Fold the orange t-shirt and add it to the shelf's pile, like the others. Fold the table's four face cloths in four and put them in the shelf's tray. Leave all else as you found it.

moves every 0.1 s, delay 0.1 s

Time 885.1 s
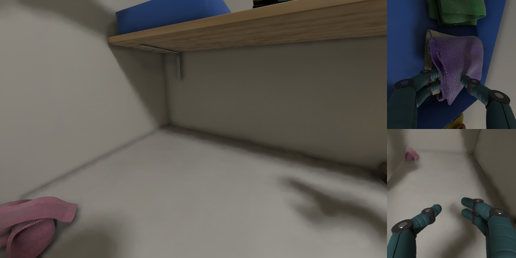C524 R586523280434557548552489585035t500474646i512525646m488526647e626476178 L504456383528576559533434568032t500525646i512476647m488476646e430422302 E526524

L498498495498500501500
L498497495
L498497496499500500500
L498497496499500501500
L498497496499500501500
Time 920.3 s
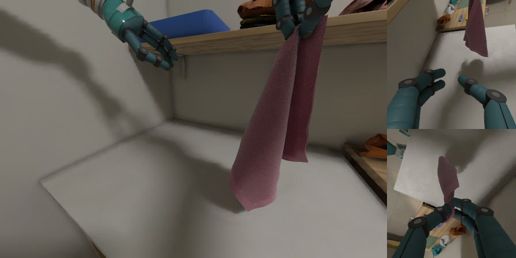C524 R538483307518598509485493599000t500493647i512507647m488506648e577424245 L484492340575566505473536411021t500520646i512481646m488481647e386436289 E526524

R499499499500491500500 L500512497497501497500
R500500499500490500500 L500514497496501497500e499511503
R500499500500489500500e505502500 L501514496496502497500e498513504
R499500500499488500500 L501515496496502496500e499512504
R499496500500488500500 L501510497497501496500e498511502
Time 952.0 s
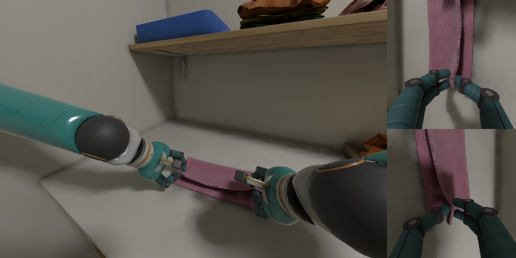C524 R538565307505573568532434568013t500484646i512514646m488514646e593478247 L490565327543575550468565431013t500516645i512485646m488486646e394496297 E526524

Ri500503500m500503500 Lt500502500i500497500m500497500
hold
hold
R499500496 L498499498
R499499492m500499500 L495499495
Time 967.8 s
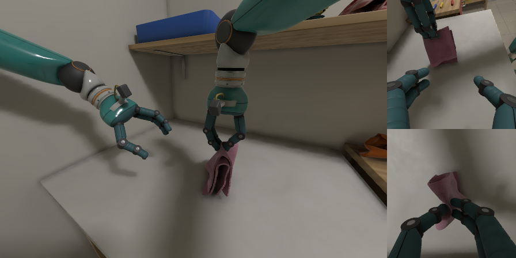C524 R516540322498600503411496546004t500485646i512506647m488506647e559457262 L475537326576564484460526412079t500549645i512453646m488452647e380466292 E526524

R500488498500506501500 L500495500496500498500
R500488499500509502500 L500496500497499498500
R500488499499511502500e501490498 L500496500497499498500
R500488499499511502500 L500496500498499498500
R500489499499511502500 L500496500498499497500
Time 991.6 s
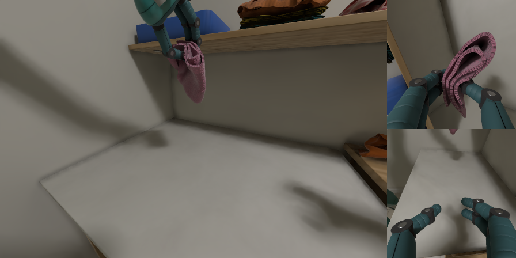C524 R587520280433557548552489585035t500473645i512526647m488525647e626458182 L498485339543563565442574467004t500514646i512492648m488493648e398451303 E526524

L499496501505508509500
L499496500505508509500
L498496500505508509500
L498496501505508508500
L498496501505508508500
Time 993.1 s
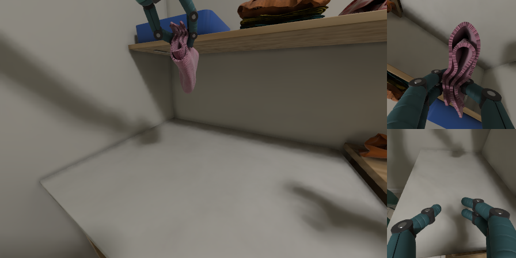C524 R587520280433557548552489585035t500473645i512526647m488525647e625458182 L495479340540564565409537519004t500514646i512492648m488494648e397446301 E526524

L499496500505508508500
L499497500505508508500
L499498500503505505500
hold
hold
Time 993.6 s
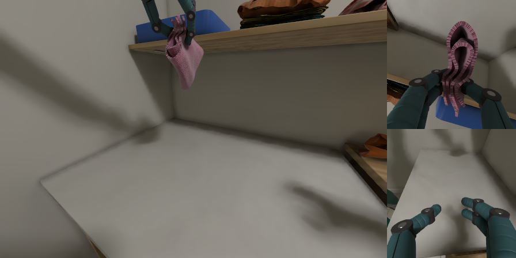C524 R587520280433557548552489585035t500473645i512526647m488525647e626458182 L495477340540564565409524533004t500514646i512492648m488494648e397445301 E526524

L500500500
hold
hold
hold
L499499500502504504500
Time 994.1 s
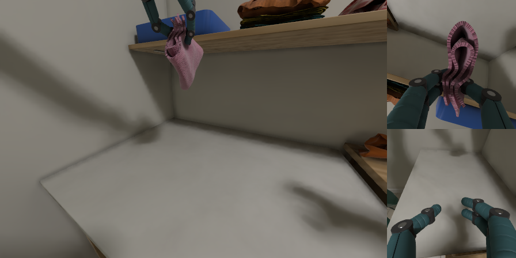C524 R587520280433557548552489585035t500473645i512526647m488525647e625458182 L495477340540564565409524533004t500514646i512492648m488494648e397445301 E526524

L499497500505507508500
L499496500505508509500
L499496500505508509500
L498496501505508509500
L498496501506508509500e499494497
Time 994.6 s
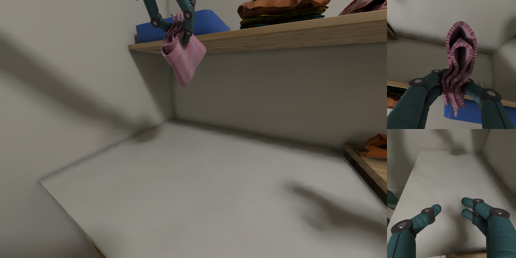C524 R587520280433557548552489585035t500473645i512526647m488525647e625458182 L494476340539565566411508545004t500514646i512492648m488494648e397443300 E526524

L498495501506507508500
L498495500505507509500
L498498500505507509500
L499497500506508509500
L499496500506508509500
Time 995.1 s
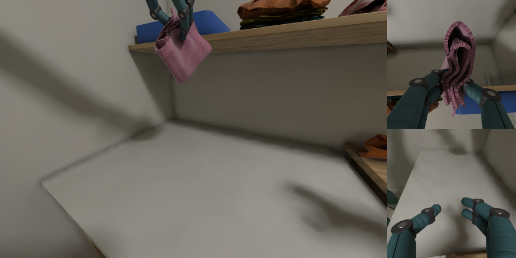C524 R587523279434557548552489585035t500473645i512526647m488525647e626461181 L494477339538564567419488557004t500514646i512492648m488494648e397444299 E526524

L498496500505508509500
L498497501505507509500
L498497501506507509500
L499497500506508509500
L498497500505508509500
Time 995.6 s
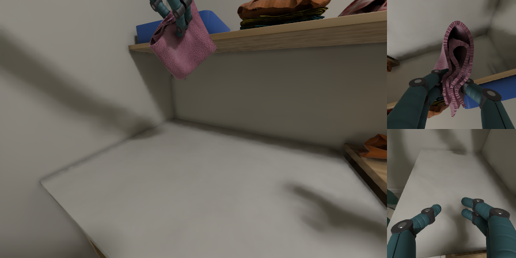C524 R587523279434557548552489585035t500473645i512526647m488525647e626461181 L493475340537563569431469565004t500514646i512492648m488494648e397443298 E526524

L498497500505507509500
L498497500506507509500
L499497500506508509500
L498497500505508509500
L498497500505507509500
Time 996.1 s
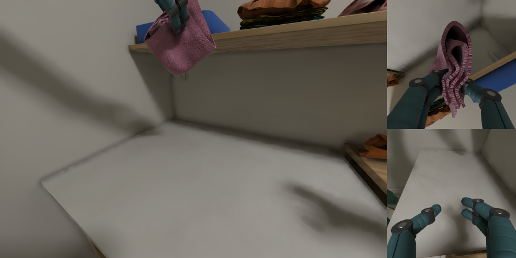C524 R587523279434557548552489585035t500473645i512526647m488525647e626461181 L492473340536562570448451570004t500514646i512492648m488494648e397442298 E526524

L498496501506507509500
L499496500506508509500
L498497500505508509500
L498497500505507509500
L498496501505507509500
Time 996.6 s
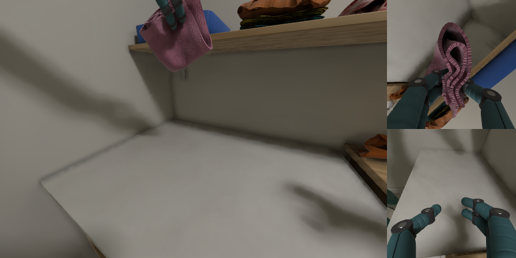C524 R587523279434557548552489585035t500473645i512526647m488525647e626461181 L491471340535561571467437570004t500514646i512492648m488494648e396441297 E526524

L499496501505508509500
L498496500506508509500
L498496500506507509500
L499495500505507509500
L499495501505508509500
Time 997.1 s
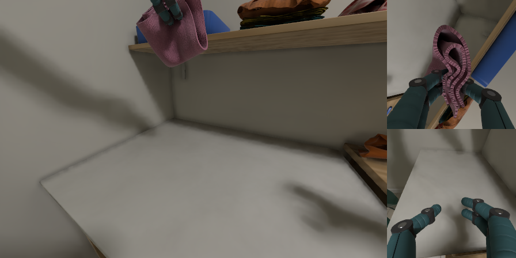C524 R587523279434557548552489585035t500473645i512526647m488525647e626461181 L490469340535559573489426566004t500514646i512492648m488494648e395441296 E526524

L498495501506508508500
L498495500506507508500
L499494500505507509500
L499494501505508509500
L499493501506508509500
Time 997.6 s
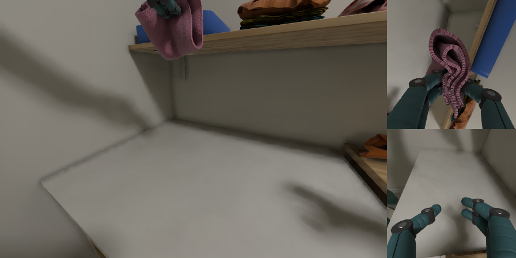C524 R587523279434557548552489585035t500473645i512526647m488525647e626461181 L489466341536558574510419558004t500514646i512492648m488494648e394440295 E526524

L498493500505506508500
L498492501504505506500
L499491502503503503500e498496497
L500489503e500495498
L501487504501500500500e502495499
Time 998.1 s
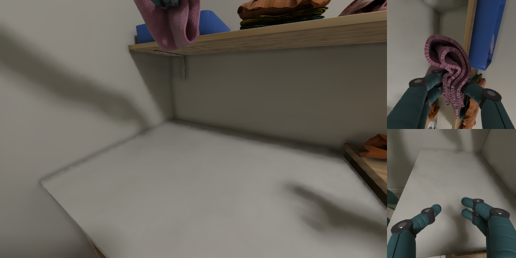C524 R587524279434557548552489585035t500473645i512526647m488525647e626462181 L489462341536556575524417550004t500514646i512493648m488494648e394438294 E526524

L501484506
L502483507501500500500
L503482509501500500500
L504479510502500499500
L504478510
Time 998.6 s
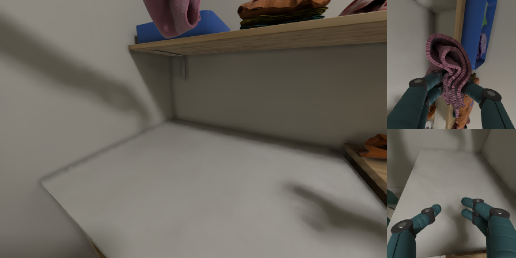C524 R587523279434557548552489585035t500473645i512526647m488525647e626461181 L490452345536554576523416549004t500514646i512493648m488494648e396436294 E526524

L504477511
L504475512501501500500
L505475513502500500500
L505474513
L505473513501500499500
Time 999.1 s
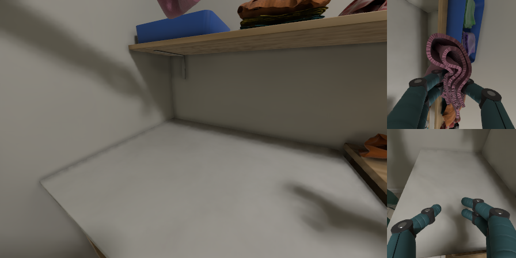C524 R587523279434557548552489585035t500473645i512526647m488525647e626461181 L492439352537552577523415547004t500514646i512493648m488494648e402432296 E526524

L505473513501501499500
L505474512502500500500
L504477511502500500500
L504482509
L503486507e507494500
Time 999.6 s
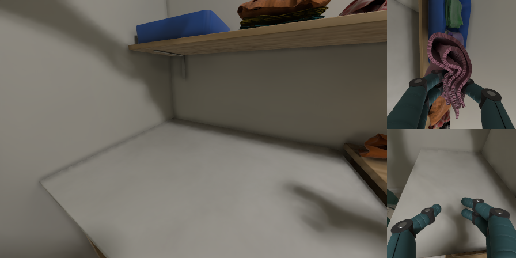C524 R588523279434557548552489585035t500473645i512526647m488525647e626461181 L495425359537551578522414546004t500514646i512493648m488494648e409429298 E526524

L501492504e504495499
L500498501e500498499
hold
hold
hold
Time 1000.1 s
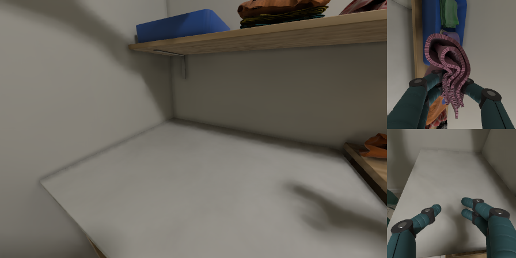C524 R587520280433557548552489585035t500473645i512526647m488525647e626458182 L494419360537551578522414546004t500514646i512493648m488494648e409425298 E526524

hold
hold
hold
hold
hold
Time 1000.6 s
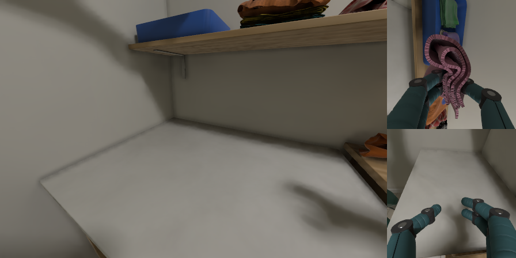C524 R587520280434557548552489585035t500473645i512526647m488525647e626458182 L494419360537550578522414545004t500514646i512493648m488494648e409424298 E526524

hold
hold
hold
hold
hold
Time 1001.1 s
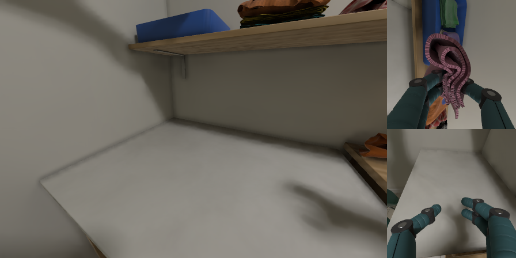C524 R587520280433557548552489585035t500473645i512526647m488525647e626458182 L494419360537550578522414545004t500514646i512493648m488494648e409424298 E526524

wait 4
B508503500
B521507500
B536512500
B546515500
B550516500
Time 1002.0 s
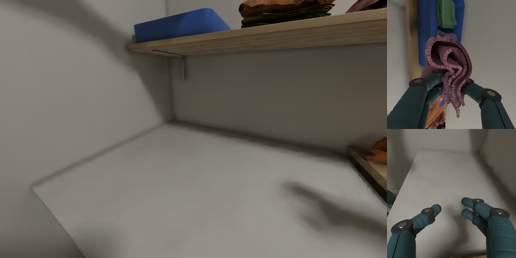C524 R587522285434557549552488585035t500473645i512526647m488525647e626460190 L495421365538550578522414545004t500514646i512493648m488494648e410427307 E526524

B546515500
B536512500
B521507500
hold
hold
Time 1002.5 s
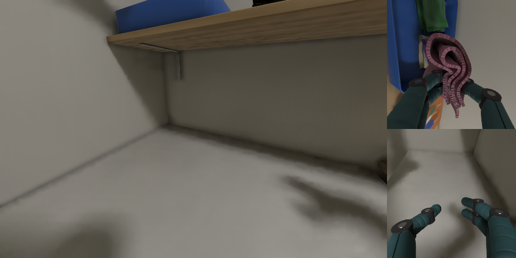C524 R587522282433557548552489585035t500473645i512526647m488525647e625460183 L494422363537551578522414546004t500514646i512493648m488494648e408427299 E526524

hold
hold
hold
hold
hold
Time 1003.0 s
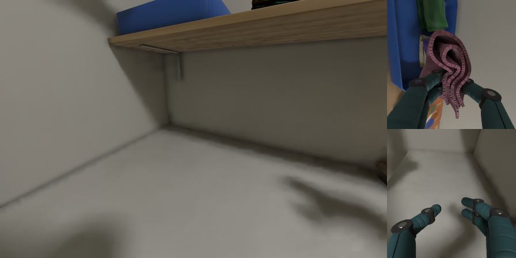C524 R587523281434557548552489585035t500473645i512526647m488525647e625461183 L494422362537551578522414546004t500514646i512493648m488494648e409427299 E526524

hold
hold
hold
hold
hold
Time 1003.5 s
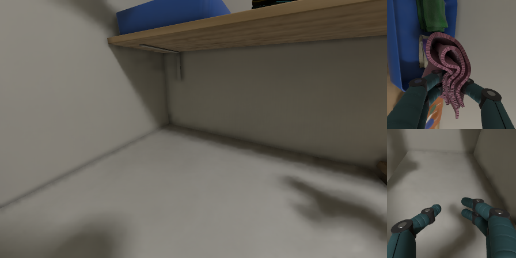C524 R587522281434557548552489585035t500473645i512526647m488525647e625460183 L494421361537551578522414545004t500514646i512493648m488494648e408427299 E526524

L500499499
hold
hold
hold
hold
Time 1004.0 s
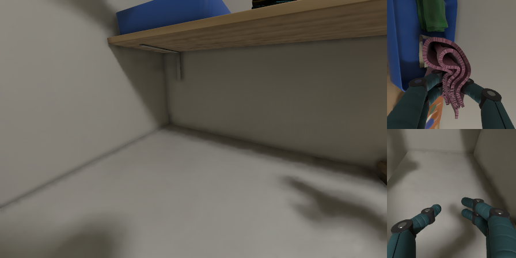C524 R587522281434557548552489585035t500473645i512526647m488525647e625460183 L494421361537550578522414545004t500514646i512493648m488494648e409427299 E526524

hold
hold
hold
L497500504
L493500509500499500500
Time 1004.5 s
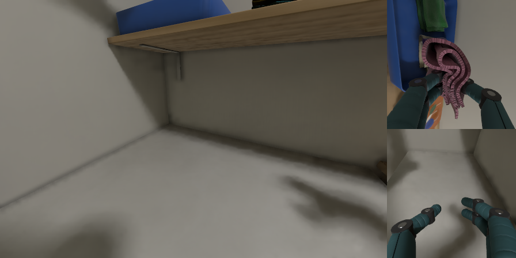C524 R587522281434557548552489585035t500473645i512526647m488525647e625460183 L494421361538550578522414545004t500514646i512493648m488494648e408427299 E526524

L490500514
L488500518501499500500
L486501520501498500500
L486501521
L487501520500498500500
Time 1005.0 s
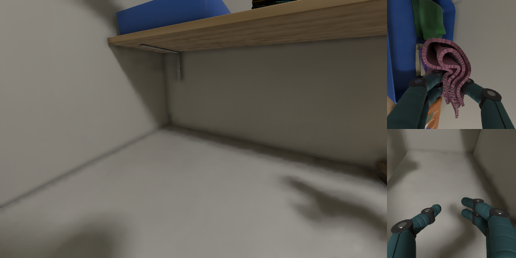C524 R587522281434557548552489585035t500473645i512526647m488525647e625460183 L488421370535550579521413546004t500514646i512493648m488494648e407429300 E526524

L487501520
L487502520501498500500
L488502519501498500500
L489502518501498500500
L490502518500498500500
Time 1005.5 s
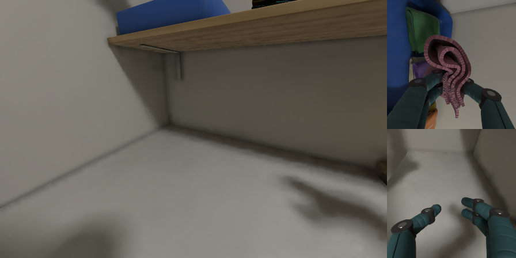C524 R587522281434557548552489585035t500473645i512526647m488525647e625460183 L481422381533550580519413546004t500514646i512493648m488494648e407431301 E526524

L490502518500498500500
L491502518501498500500
L491502517501498500500
L492503517501498500500
L493503516501498500500
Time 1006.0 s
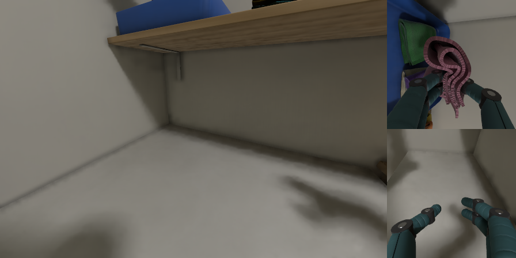C524 R587522281434557548552489585035t500473645i512526647m488525647e625460183 L476423391530549582517413546004t500515646i512493648m488494648e409433302 E526524

L493503515500498500500e505499502
L494503515500498500500e506498502
L495503515501498500500
L496504514501498500500
L496503514500498500500
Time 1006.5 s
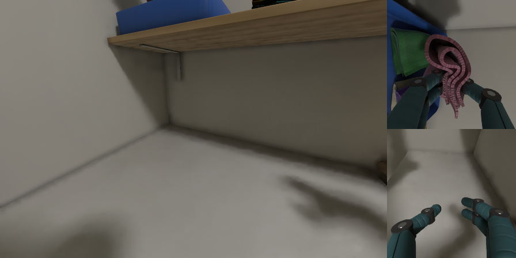C524 R587522281434557548552489585035t500473645i512526647m488525647e625460183 L472425400527549583515413546004t500515646i512493648m488494648e412433304 E526524

L497504514500498500500
L498505513501498500500
L499505512501498500500
L500506512
L499510512
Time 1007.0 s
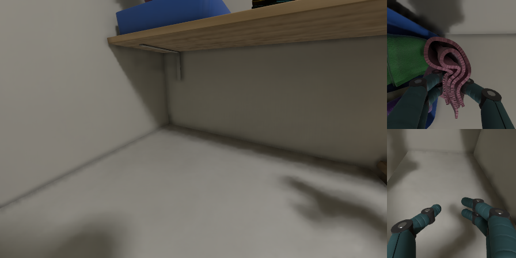C524 R587522281434557548552489585035t500473645i512526647m488525647e625460183 L471428407524548584513412547004t500515646i512493648m488494648e416434306 E526524

L500513512499500501500
L500515511
L500518511
L501518510
L502517508
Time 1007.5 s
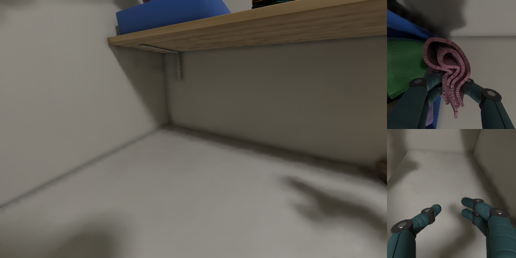C524 R587522281434557548552489585035t500473645i512526647m488525647e625460183 L471436414524550584514413548004t500515646i512493648m488494648e419438308 E526524

L502514506
L501510505499500500500
L501505503
hold
hold
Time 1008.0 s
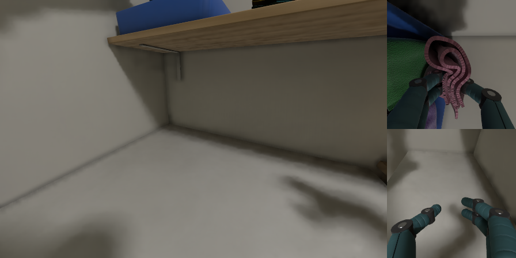C524 R587522281434557548552489585035t500473645i512526647m488525647e625460183 L472442416524550583514414548004t500515646i512493648m488494648e420440310 E526524

hold
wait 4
L499500499
L499502499499500500500
L499504498
L500505498498500501500
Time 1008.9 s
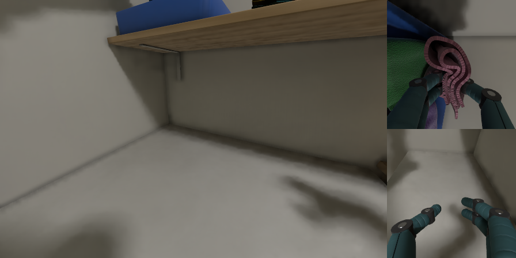C524 R587522281434557548552489585035t500473645i512526647m488525647e625460183 L472442416524551583514414549004t500515646i512493648m488494648e419440309 E526524

L499505497
L500504497498500501500
L499504497498500501500
L500504497498500500500
L499505497498500500500
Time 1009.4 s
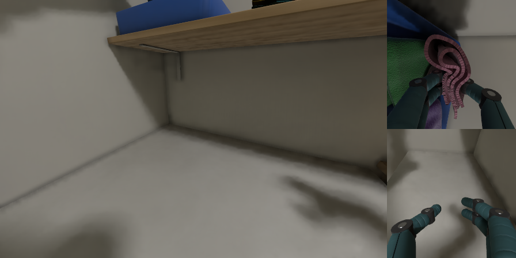C524 R587522281434557548552489585035t500473645i512526647m488525647e625460183 L471445414523554581515416552004t500515646i512493648m488494648e419441309 E526524

L499505497498500501500
L499505497497500501500
L500504497
L500504496498500501500
L499505496498500501500
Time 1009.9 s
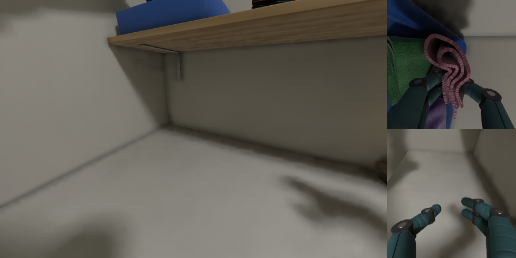C524 R587522281434557548552489585035t500473645i512526647m488525647e625460183 L471448412522558579516418556004t500514646i512493648m488494648e418441309 E526524

L500504497498500501500
L499504497498500501500
L500504496498500500500
L499504496497500500500
L499504496497500501500
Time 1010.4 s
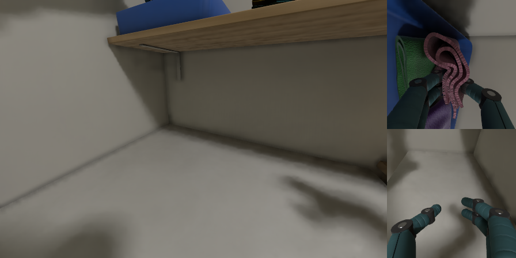C524 R587522281434557548552489585035t500473645i512526647m488525647e625460183 L470450410522561576517421559004t500514646i512493648m488494648e417441309 E526524

L500503497498500501500
L500504497498500501500
L500504496497500501500
L500504496
L500503496498500500500e498496498
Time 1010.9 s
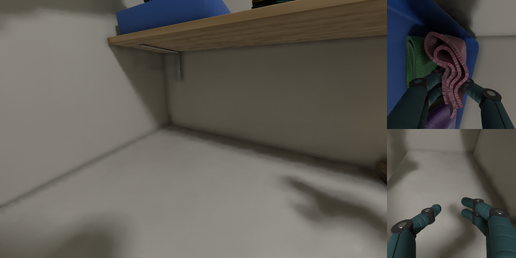C524 R587522281434557548552489585035t500473645i512526647m488525647e625460183 L471452408521565573518424562004t500514646i512493648m488494648e417441309 E526524

L499504496497500501500
L500503496
L500503496498500501500
L499504496497500501500
L500503495
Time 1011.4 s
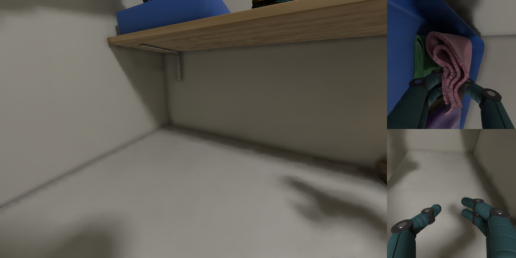C524 R587522281434557548552489585035t500473645i512526647m488525647e625460183 L470454406520568570519427566004t500514646i512492648m488494648e416440308 E526524

L501503495498500500500
L500503496497500501500
L501504496497500501500
L501503495498500501500
L500503495498500501500
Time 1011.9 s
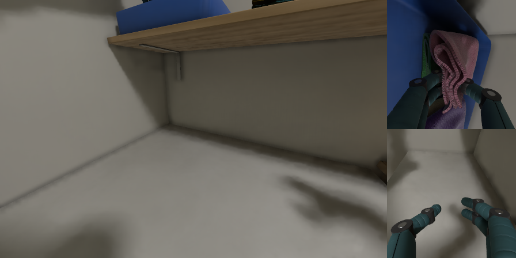C524 R587522281434557548552489585035t500473645i512526647m488525647e625460183 L471456403519571568520430568004t500514646i512492648m488493648e416440308 E526524

L500503496498500500500
L500502497498500500500
L500501498
hold
hold
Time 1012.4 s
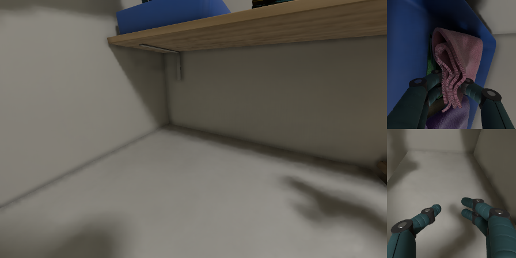C524 R587522281434557548552489585035t500473645i512526647m488525647e625460183 L470457402519573566520432570004t500514646i512492648m488493648e416440308 E526524

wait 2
L500499500t500489495i500509495m500509495
L500498500t500499498i500498498m500498498
Lt500508499i500487498m500486498
L500499500t500511500i500485499m500484499
Lt500512500i500485499m500484499
Li500491500m500491500
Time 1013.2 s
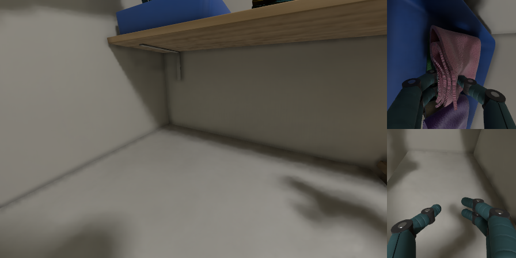C524 R587522281434557548552489585035t500473645i512526647m488525647e625460183 L470456402519573566520432570024t500522645i512481647m488481647e416439308 E526524

Lt500502500i500497500m500497500
hold
Lm500501500
L500500498499500500500i500501500
L499500496
L499499495498500501500
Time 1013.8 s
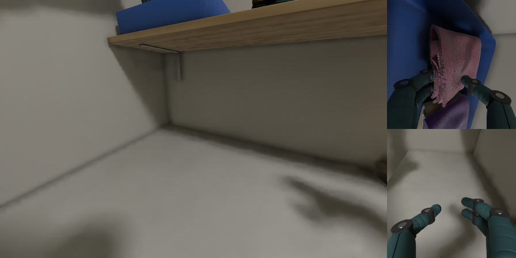C524 R587522281434557548552489585035t500473645i512526647m488525647e625460183 L470456401519573565520432571033t500526645i512476646m488476647e416439308 E526524

L498499495
L499498495498500500500
L499498495498500500500
L499498495498500501500
L499498495
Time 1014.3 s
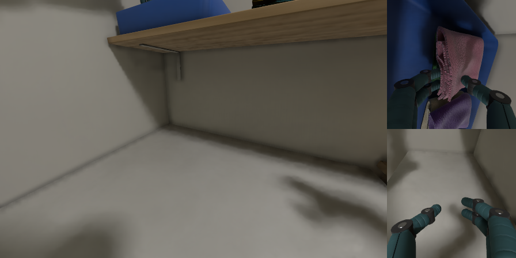C524 R587522281434557548552489585035t500473645i512526647m488525647e625460183 L470456398518576562521435573032t500526645i512476646m488476647e415438308 E526524

L499498495499500501500
L498497495498500500500
L498497495498500500500
L499497495
L499497496
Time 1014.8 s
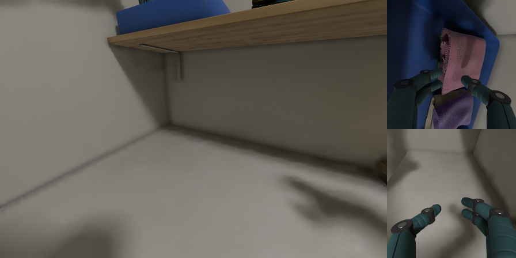C524 R587522281434557548552489585035t500473645i512526647m488525647e625460183 L469454395517578561521437575032t500526645i512476646m488476647e415437307 E526524

L499496496499500500500
L499496496
L499496496
L499496497
L500496497
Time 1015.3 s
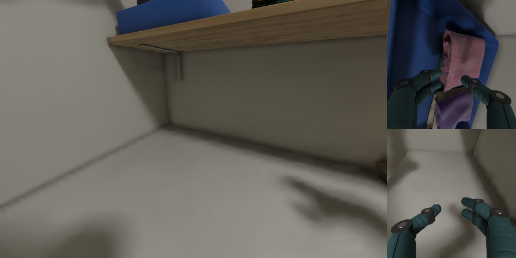C524 R587522281434557548552489585035t500473645i512526647m488525647e625460183 L468452393517578560521438575032t500526645i512476646m488476647e414436306 E526524

L500495497
L499495497499500500500
L499495498
L499495498
L499495498
